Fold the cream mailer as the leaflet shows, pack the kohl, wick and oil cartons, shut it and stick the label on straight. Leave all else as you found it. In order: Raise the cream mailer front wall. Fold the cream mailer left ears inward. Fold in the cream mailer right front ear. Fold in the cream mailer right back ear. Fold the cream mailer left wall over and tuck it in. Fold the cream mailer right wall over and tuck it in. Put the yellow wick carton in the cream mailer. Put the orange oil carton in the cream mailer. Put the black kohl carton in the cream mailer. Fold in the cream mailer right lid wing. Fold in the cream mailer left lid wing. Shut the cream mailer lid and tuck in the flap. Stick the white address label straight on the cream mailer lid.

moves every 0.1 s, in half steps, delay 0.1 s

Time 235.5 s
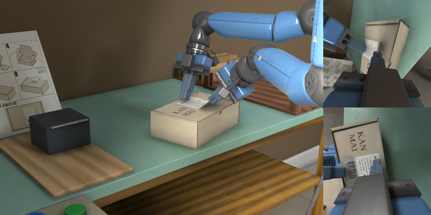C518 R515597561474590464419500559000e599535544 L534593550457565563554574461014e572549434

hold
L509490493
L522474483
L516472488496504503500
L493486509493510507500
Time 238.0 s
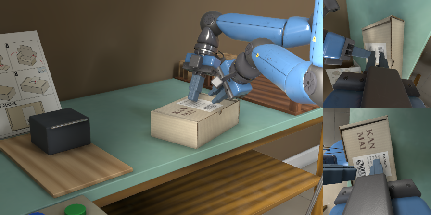C518 R520597557474590464419500559000e605539540 L535592550461567563535574443014e572549435

hold
R502478502500500500540 L500472498500500500540
R513450506500500500540 L498444486500500500540
R550436521500500500540 L496436446500500500540
R585438532500500500540 L495440408500500500540
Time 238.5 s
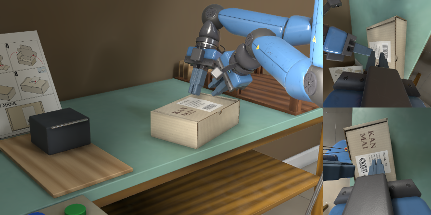C518 R525588560474590464419500559018e609541540 L534583546461567563535574443014e573549430

R589450530500500500540 L497450406500500500540
R568464523500498500538 L498464428500500502540
R536484513 L497484462500500502527
R511498507500500498500 L497498490
R498502502
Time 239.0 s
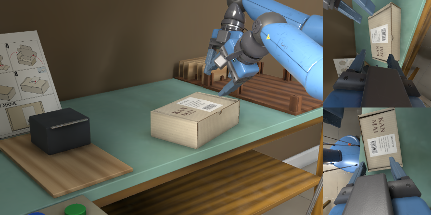C518 R540580565474590465419500559070e617544539 L534575530461567563535574443069e578546416

hold
hold
L502498498
hold
hold
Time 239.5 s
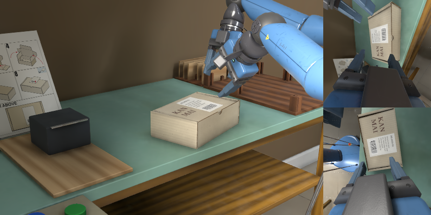C518 R540580565474590465419500559070e617544539 L534575530461567563535574443069e578546416

hold
hold
hold
hold
hold
hold
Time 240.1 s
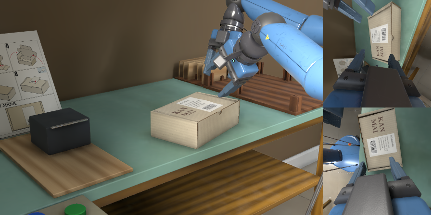C518 R539580565474590465419500559070e617544539 L534575530461567563535574443069e578546416

hold
hold
hold
hold
hold
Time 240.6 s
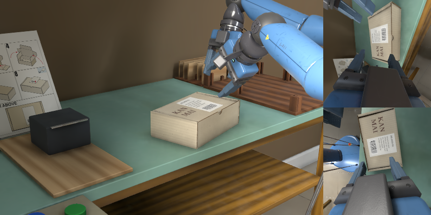C518 R539580565474590465419500559070e617544539 L534575530461567563535574443069e578546416

hold
hold
hold
hold
hold
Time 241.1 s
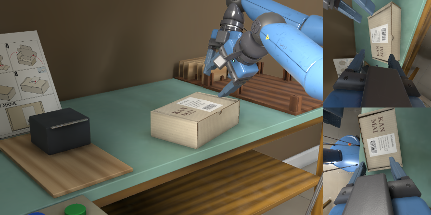C518 R539580565474590465419500559070e617544539 L534575530461567563535574443069e578546416

done
